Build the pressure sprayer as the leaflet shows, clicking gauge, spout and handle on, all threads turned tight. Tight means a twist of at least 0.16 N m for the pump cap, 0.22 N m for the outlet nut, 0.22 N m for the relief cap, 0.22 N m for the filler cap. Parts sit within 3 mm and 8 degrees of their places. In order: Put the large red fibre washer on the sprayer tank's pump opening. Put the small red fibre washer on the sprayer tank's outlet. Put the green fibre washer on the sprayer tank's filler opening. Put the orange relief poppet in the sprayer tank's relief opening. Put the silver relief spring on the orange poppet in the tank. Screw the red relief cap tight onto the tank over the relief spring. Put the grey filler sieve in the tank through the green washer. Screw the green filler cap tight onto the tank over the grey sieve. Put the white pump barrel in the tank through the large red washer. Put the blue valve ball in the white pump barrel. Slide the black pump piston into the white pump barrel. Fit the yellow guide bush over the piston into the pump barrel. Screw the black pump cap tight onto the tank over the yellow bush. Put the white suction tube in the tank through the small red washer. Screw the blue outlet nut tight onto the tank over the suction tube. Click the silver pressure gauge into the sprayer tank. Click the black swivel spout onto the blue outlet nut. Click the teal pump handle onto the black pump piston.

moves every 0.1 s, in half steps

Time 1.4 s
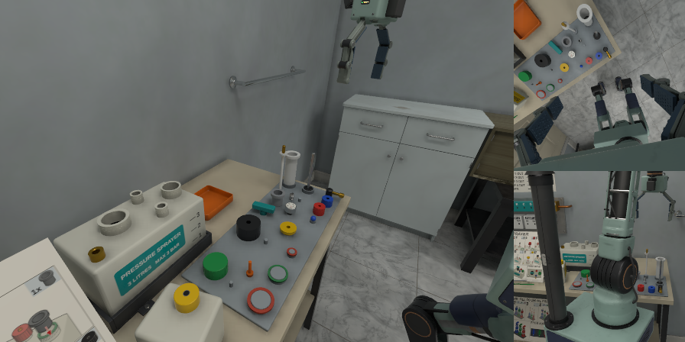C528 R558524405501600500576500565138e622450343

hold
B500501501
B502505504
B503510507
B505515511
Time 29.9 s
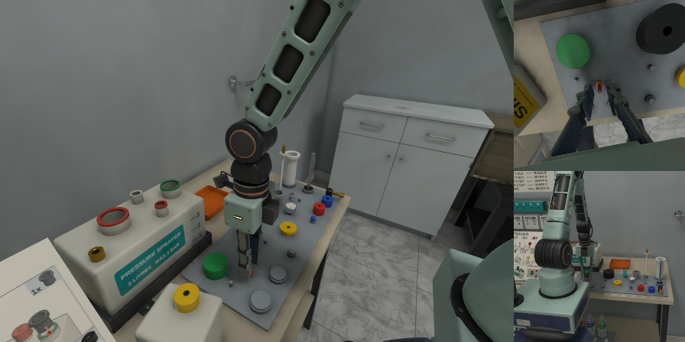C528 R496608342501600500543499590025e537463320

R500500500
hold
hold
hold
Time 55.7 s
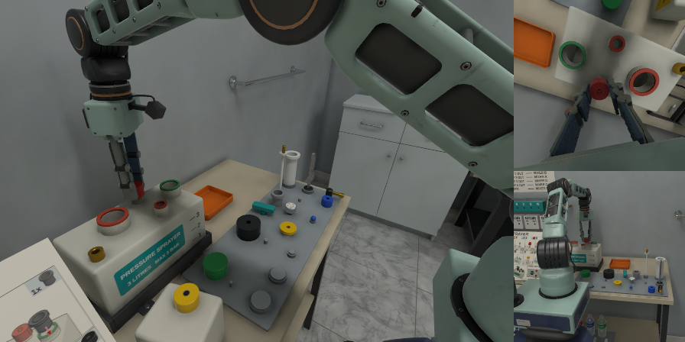C528 R432574361501600500507500400033e505490314

hold
R498502499500500500500
hold
R498502499500500500510
R498502499500500500509
hold
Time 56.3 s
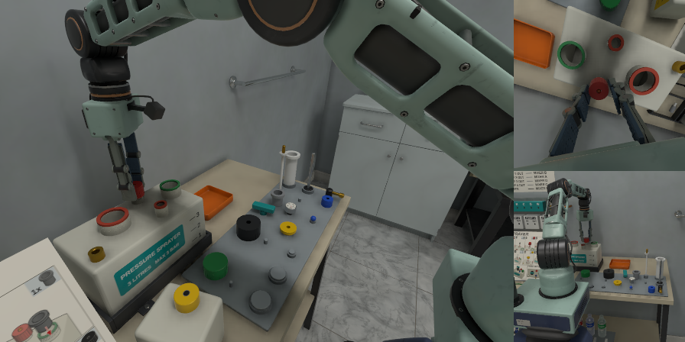C528 R432575361501600500507500400042e505490314

hold
R502500501500492500500
R502500501500452500500
R501500503500410500500
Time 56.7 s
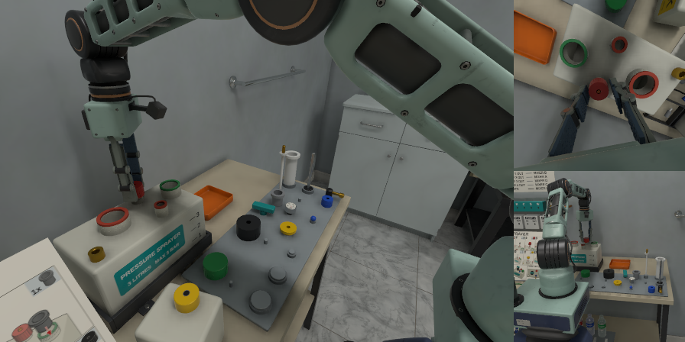C528 R432575361501600500523499403042e505490314

R499500502500392500500
R500500500500390500500
R500498500500388500500
R502498501500390500500
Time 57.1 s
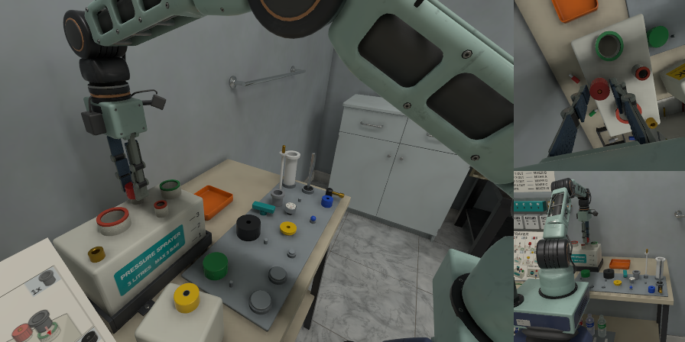C528 R432575361501600500587499452042e507489318

R502500501500388500500
R500502500500388500500
R500502500500388500500
R500500500500390500500
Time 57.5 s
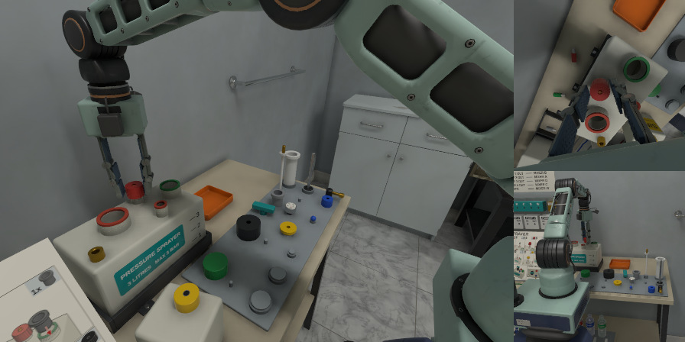C528 R432575361501600501594499535042e509488321

R502500501500390500500e509498524
R500500500498388499500
R499500502500390500500
R500500500500388500500
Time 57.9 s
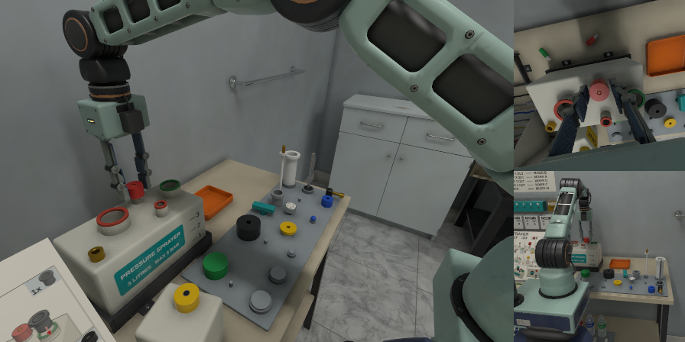C528 R432575361501600501535499594042e511488326

R500500500500388500500
R500500500500390500500
R502500501501388498500
R500500500500390500500
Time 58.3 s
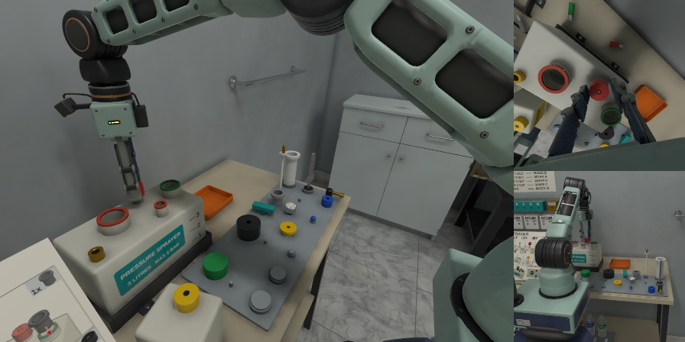C528 R432575361501600501453499588042e513488330

R500502500498388499500
R502500501498388499500
R500500500500388500500
R500500500500396500500
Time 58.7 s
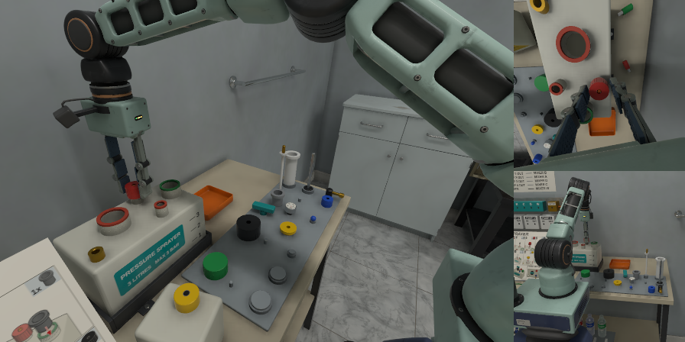C528 R432575361500600501402500522042e515489334

R501500498500436500500
R500500500500480500480
hold
hold
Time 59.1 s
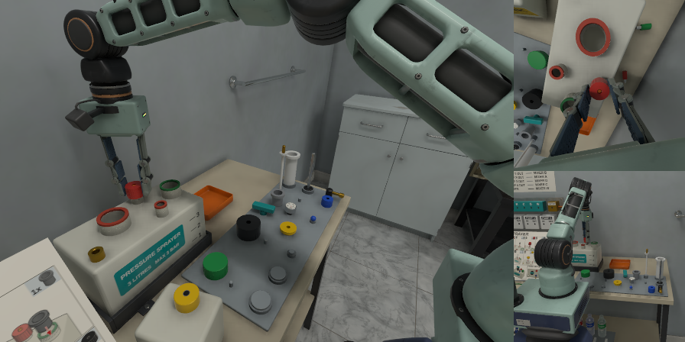C528 R432575361500600501400500493034e515490335

hold
hold
hold
R500502500500508500500
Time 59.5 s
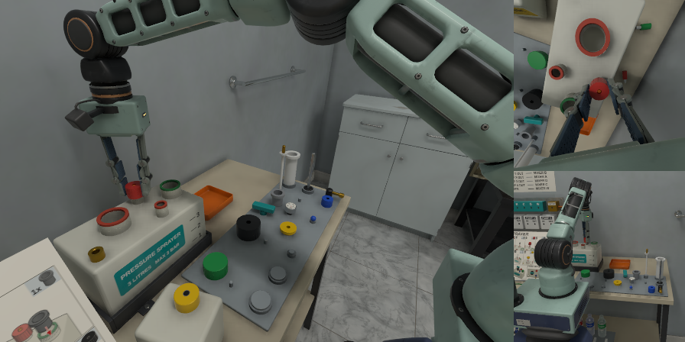C528 R432575361500600501400500493033e515490335

R500502500500548500500
R500502500500590500500
R500502500500608500500
R500502500500610500500
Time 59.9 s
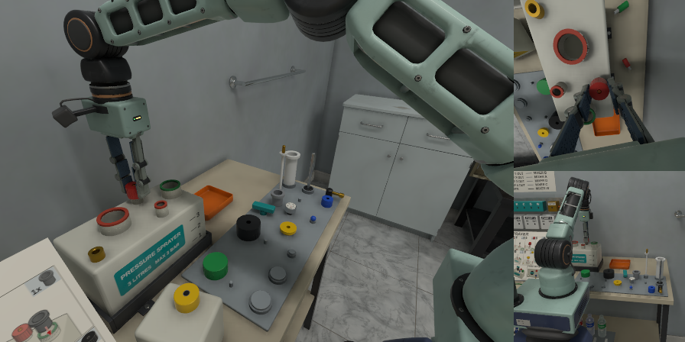C528 R433575361501600500408500539033e514489332

R498502499502612501500
R498502499502612501500
R497502501500610500500
R497502501502612501500
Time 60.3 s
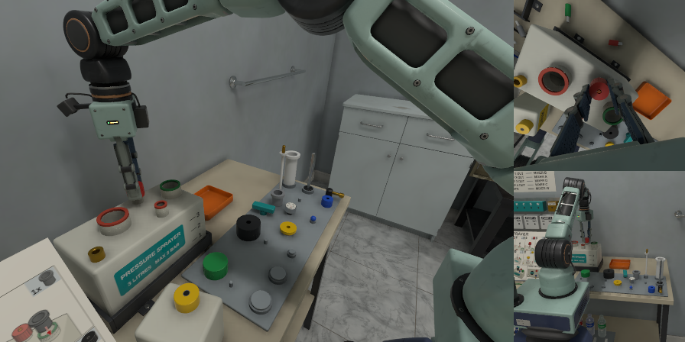C528 R433575361501600500479500598033e512488328

R497502501502612501500
R498502499502610501500
R497502501502612501500
R497500501502610501500
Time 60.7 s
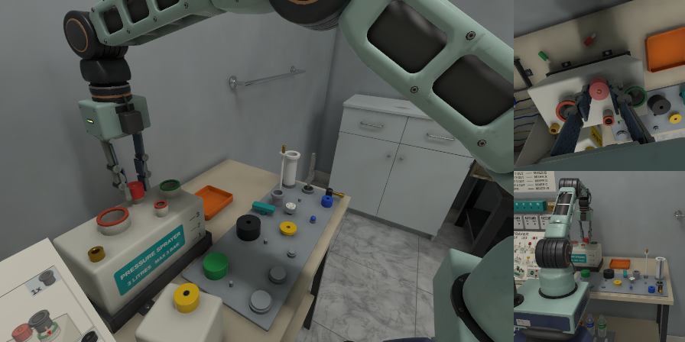C528 R433575361501600500560499580033e510488324

R497500501502612501500
R499500502500612500500
R499500502500610500500
R499500502501612498500
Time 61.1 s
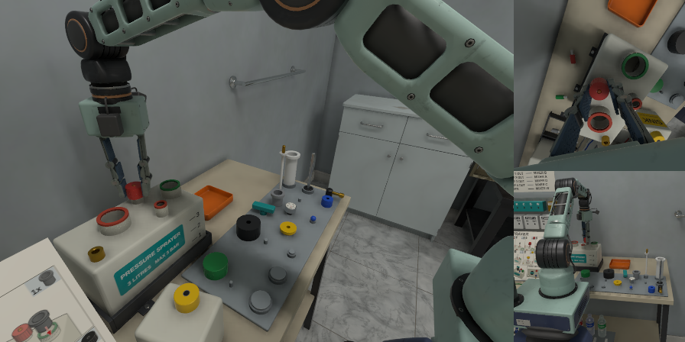C528 R433575361501600499600499507033e509488321

R499500502501610498500
R500500500501612498500
R500500500501614498500
R500500500501610498500
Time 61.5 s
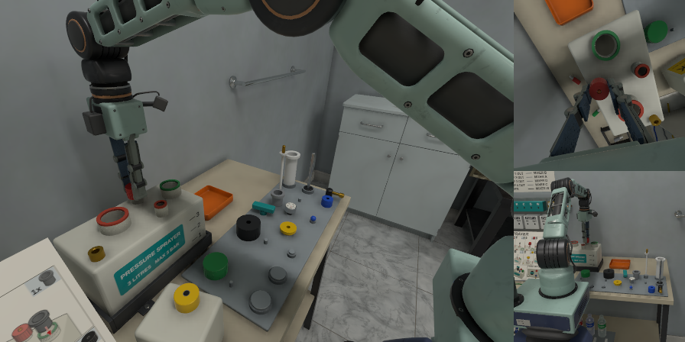C528 R432575361500600499570499429033e507489317

R500500500501610498500
R500500500500604500500
R500500500500564500500
hold
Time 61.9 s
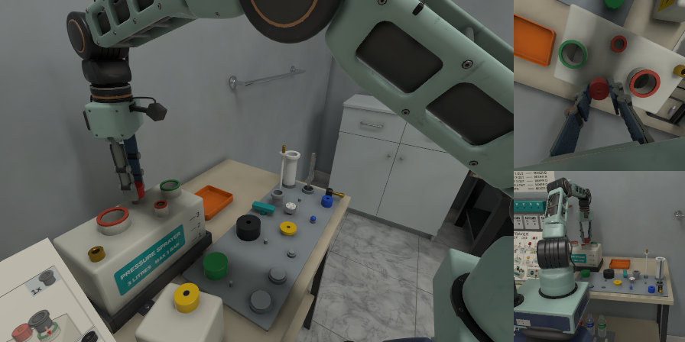C528 R432575361500600500508500400033e505489314

hold
hold
R500500500500500500510
R500500500498500499509
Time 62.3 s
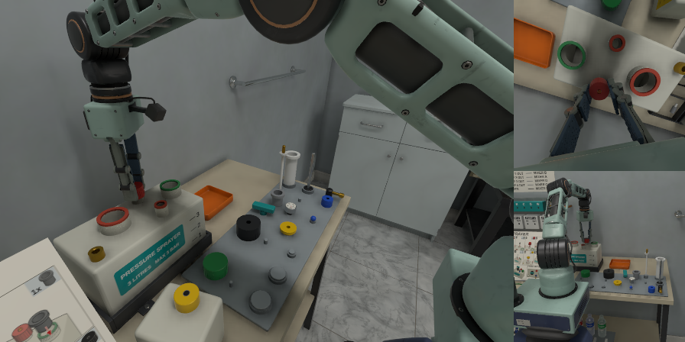C528 R432575361500600500507500400035e505489314

hold
R500502500500500500500
R501500498500474500500
R501500498500430500500
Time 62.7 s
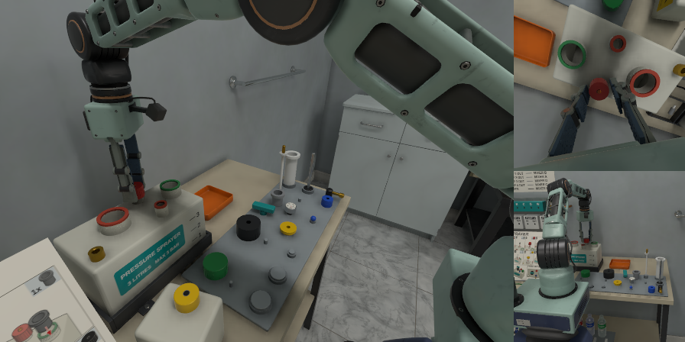C528 R432575361501600500515499401042e505490314

R501500503500398500500
R501500503500388500500
R500500500500388500500
R500500500500390500500
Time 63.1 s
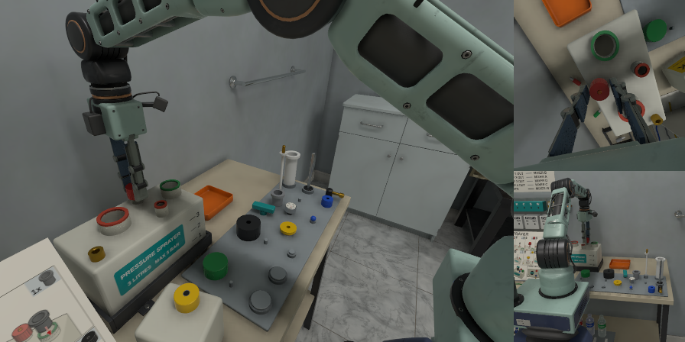C528 R432575361501600500582499443042e507489318

R500500500500390500500
R500500500500388500500
R500500500500388500500
R500500500500388500500
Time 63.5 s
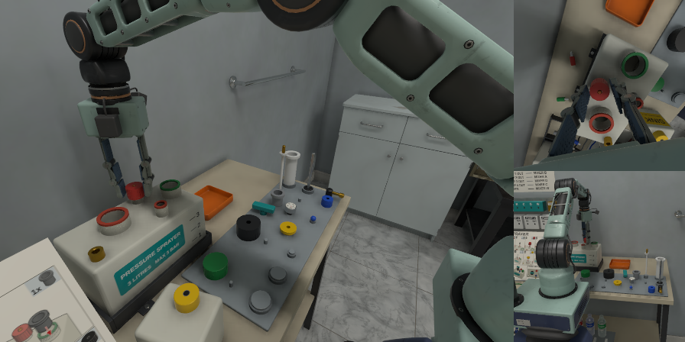C528 R432575361501600500597499525042e509488321

R502500501500388500500
R500500500500388500500
R500500500500390500500
R500500500500388500500
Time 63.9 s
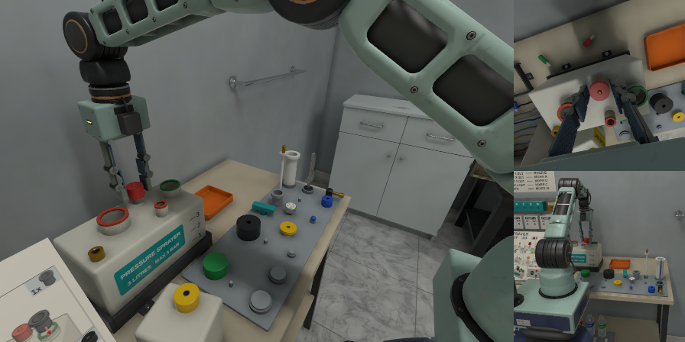C528 R432575361501600501546499589042e511488325

R502500501501388498500
R502500501501388498500e510506526
R500500500498388499500
R499500502498388499500
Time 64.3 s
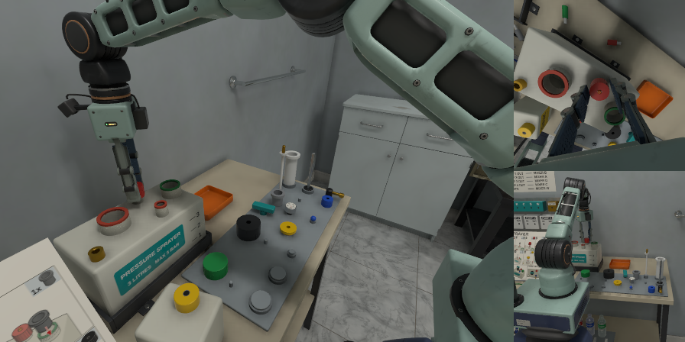C528 R433575361501600501462500593042e513489330

R498500499500388500500
R500502500500388500500
R502500501500388500500
R502500501500388500500
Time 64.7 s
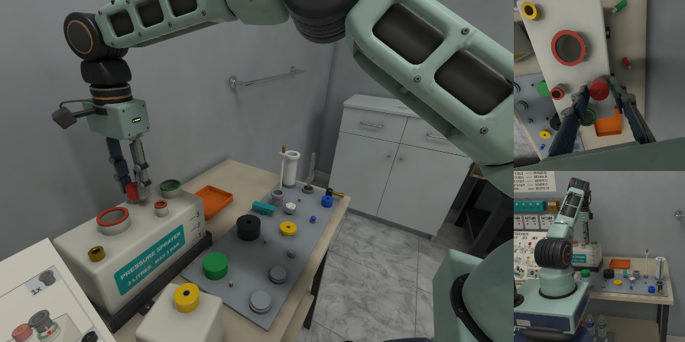C528 R432575361500600501405500531042e515489334

R501500498500416500500
R500502500500460500500
R498500499498490499480
R500500500
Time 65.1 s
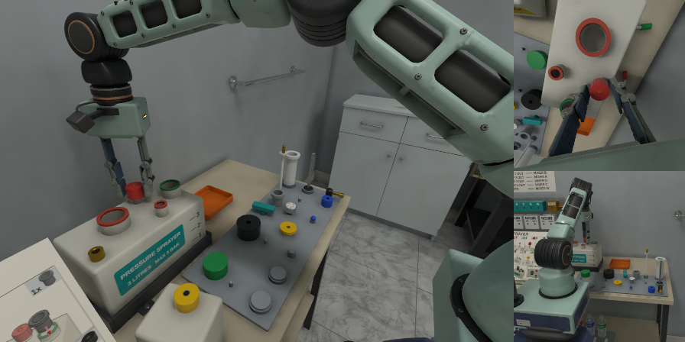C528 R432575361500600500400500493040e516490336

hold
hold
hold
hold
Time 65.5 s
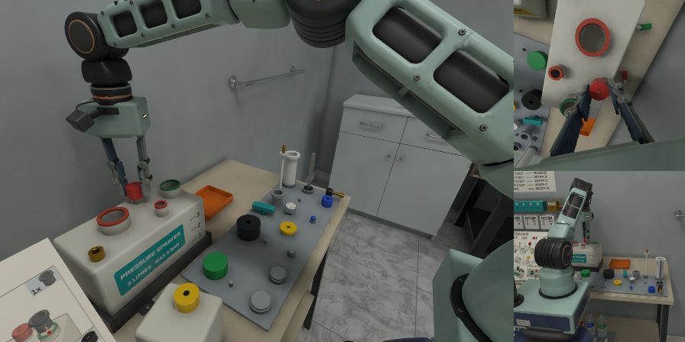C528 R432575361500600500400500493033e516490336

R500500500500526500500
R500502500500570500500
R500502500502600501500
R500502500502610501500
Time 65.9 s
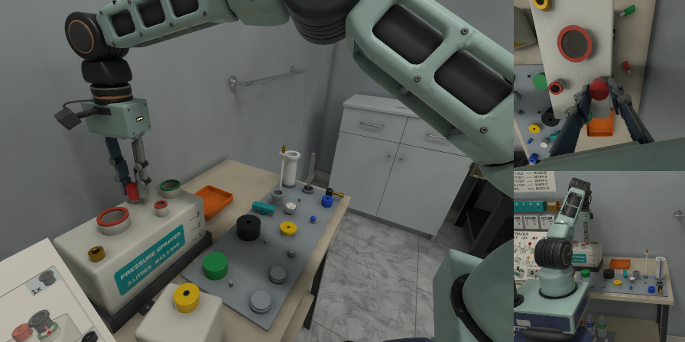C528 R432575361500600500408500538033e515489333

R500500500500612500500
R500500500500612500500
R498500499502612501500
R498500499500610500500
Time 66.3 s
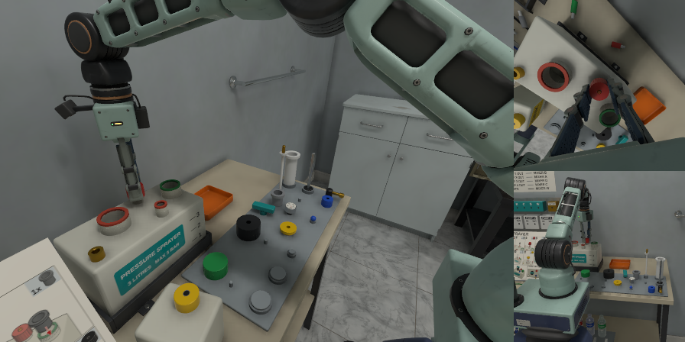C528 R433575361501600500468500595033e513488329

R498500499500612500500
R498500499503612499500
R498500499500612500500
R500500500500610500500
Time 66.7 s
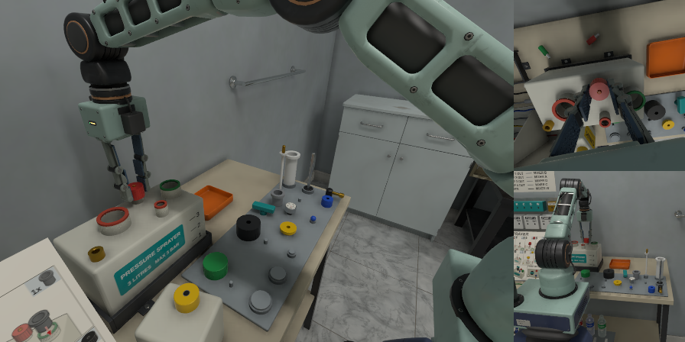C528 R433576361501600500551499586033e511488325

R500500500502610501500
R500500500500610500500
R498500499500612500500
R500500500500612500500
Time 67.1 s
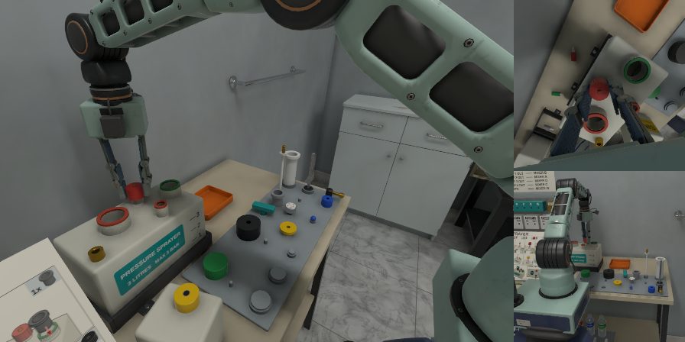C528 R433576361501600500598499518033e509488322

R500500500500612500500
R500500500501612498500
R500500500501612498500
R500500500500612500500
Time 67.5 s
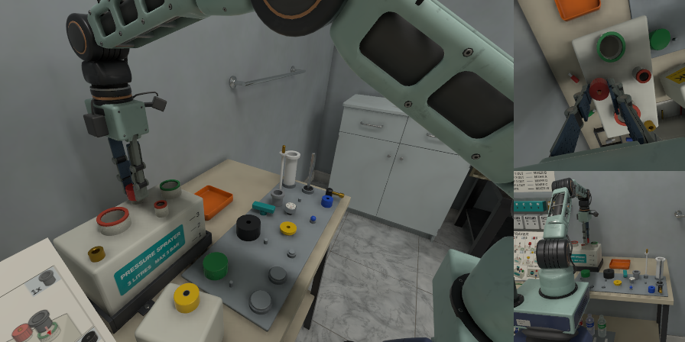C528 R432576361501600500578499437033e507489318

R500500500500612500500
R500500500501610498500
R500500500501584498500
R500500500500540500500
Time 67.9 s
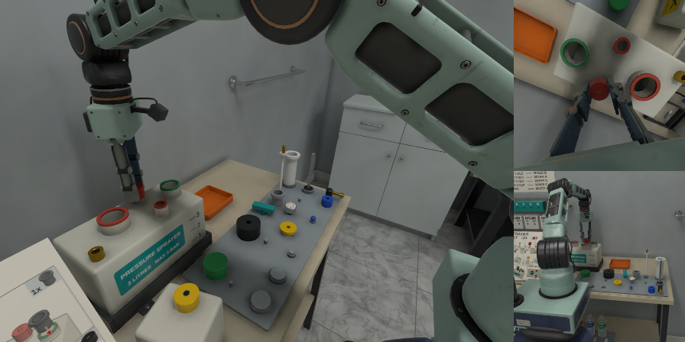C528 R432576361501600500512500401033e505490314

hold
hold
R500500500500500500510
R500500500500500500509
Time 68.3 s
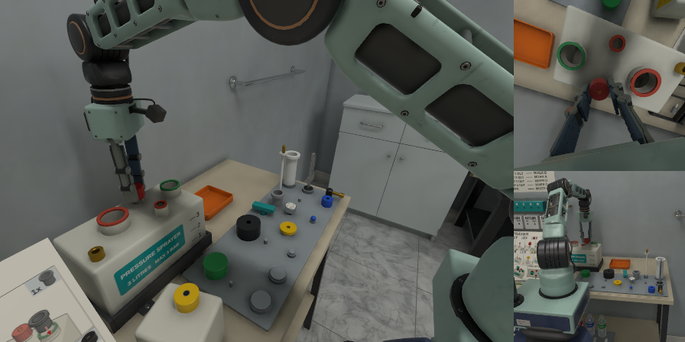C528 R432576361500600500507500400033e505490314

hold
hold
R500500500500492500500
R500500500500452500500
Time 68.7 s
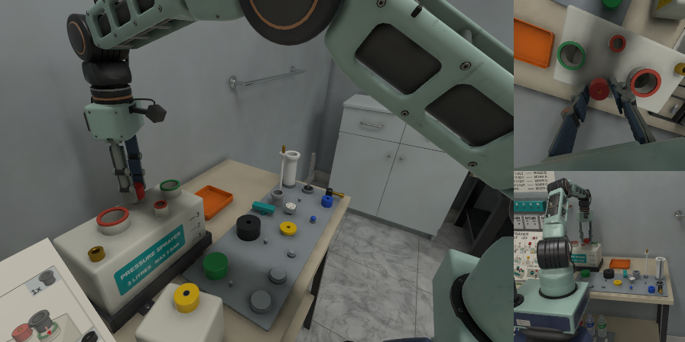C528 R432576361500600500509500400042e505490314

R500500500500410500500
R500500500500392500500
R500500500500388500500
R500498500500390500500
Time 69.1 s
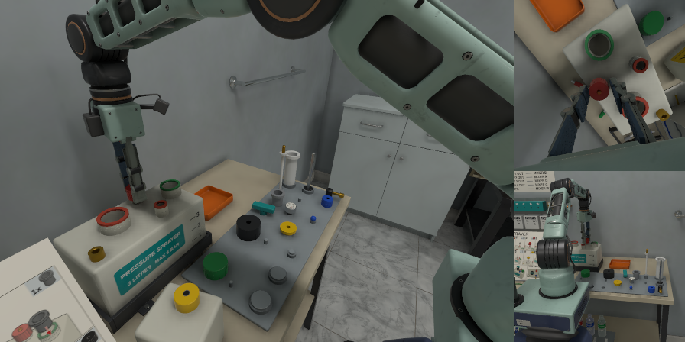C528 R432576361501600500575499434042e507489317

R500498500500388500500
R500500500500388500500
R500502500498390499500
R500502500500388500500
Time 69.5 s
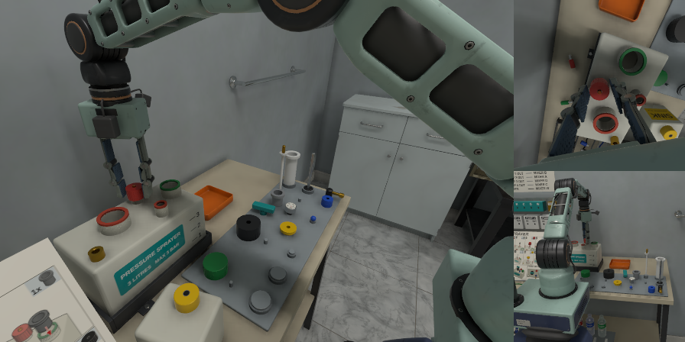C528 R432576361501600500599499514042e509489321

R502500501500388500500
R502500501500388500500
R499500502500390500500
R500500500501390498500
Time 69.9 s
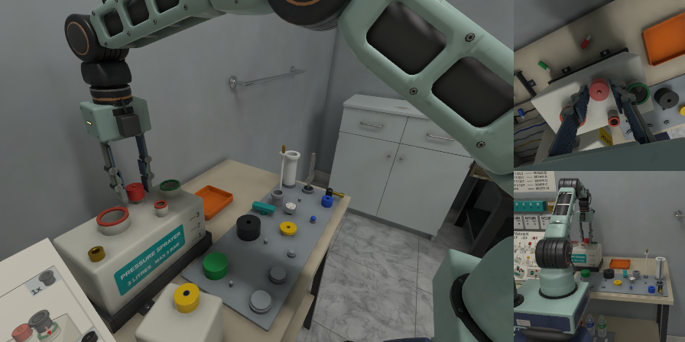C528 R433576361501600501563499578042e511488325

R500500500501388498500
R500500500500390500500
R500500500498390499500
R500500500498390499500
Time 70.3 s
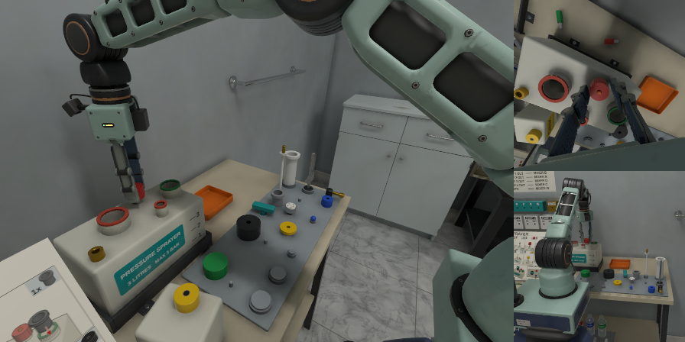C528 R432576361501600501472500596042e512489329

R500502500500390500500
R502500501500390500500
R500498500500386500500
R499500502500388500500
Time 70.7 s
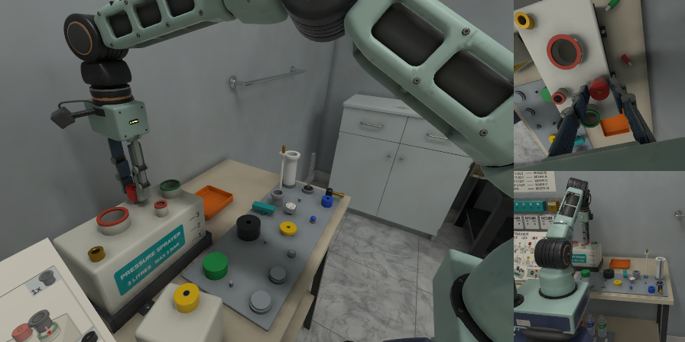C528 R432576361501600501409500542042e514489333

R500502500500396500500
R501502498500436500500
R500500500500478500480
hold
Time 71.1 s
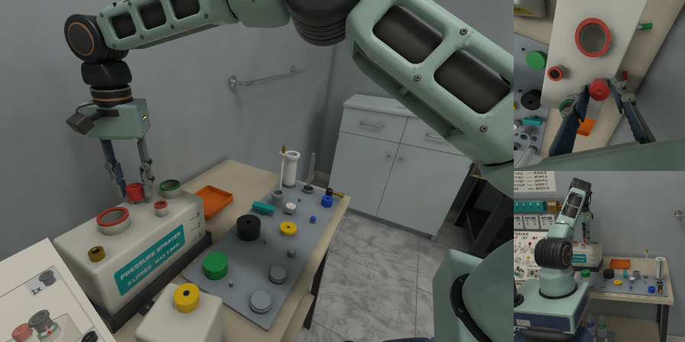C528 R432576361500600501400500493041e515490335

hold
hold
hold
hold
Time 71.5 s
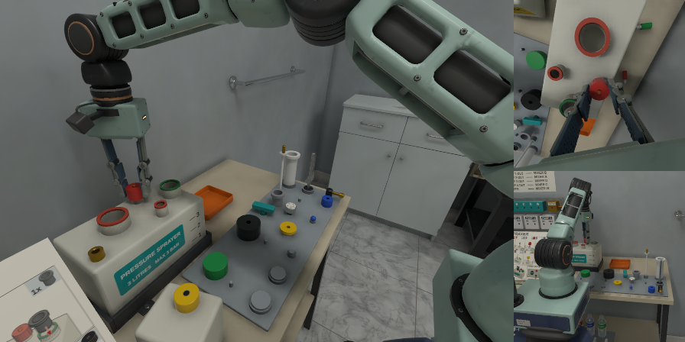C528 R432576361500600501400500493033e515490335

R500502500500508500500
R500502500500548500500
R500502500500590500500
R500502500500608500500
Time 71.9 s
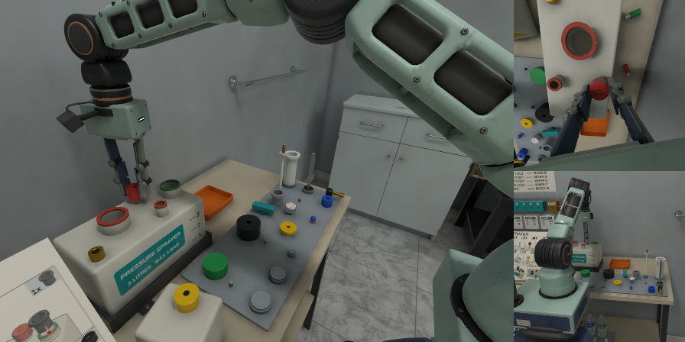C528 R432576361500600501404500529033e514490333

R500502500500612500500e495496488
R500502500500612500500
R500502500500612500500
R498502499500610500500
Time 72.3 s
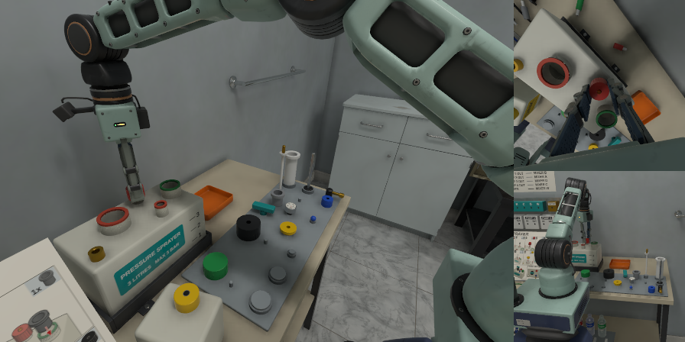C528 R433576361501600500459500591033e513489330

R498502499500612500500
R498502499502612501500
R498500499502614501500
R497500501500612500500
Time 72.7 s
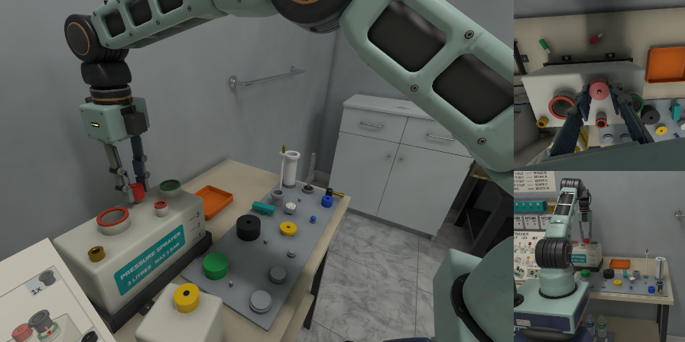C528 R433576361501600500543499590033e511488326

R497500501500612500500
R497500501502612501500
R500500500502612501500
R499500502503612499500
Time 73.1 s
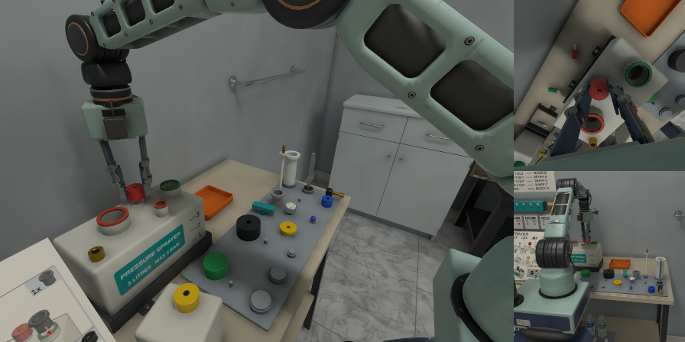C528 R433576361501600500596499527033e509488322

R499500502501612498500
R500500500500612500500
R500500500500612500500
R500500500501612498500
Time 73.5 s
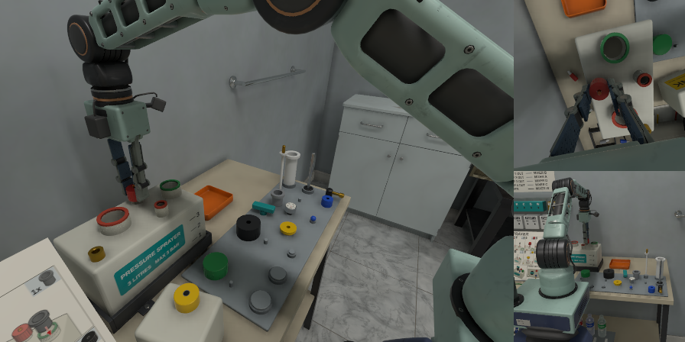C528 R433576361500600499583499444033e507489318

R500500500501610498500
R500500500500612500500
R500500500500606500500
R500500500500568500500
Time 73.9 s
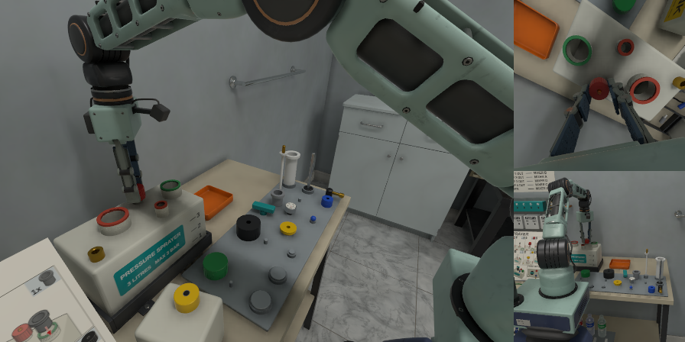C528 R433576361500600500515500401034e505489314

hold
R500500500500504500500
hold
R500500500500504500500
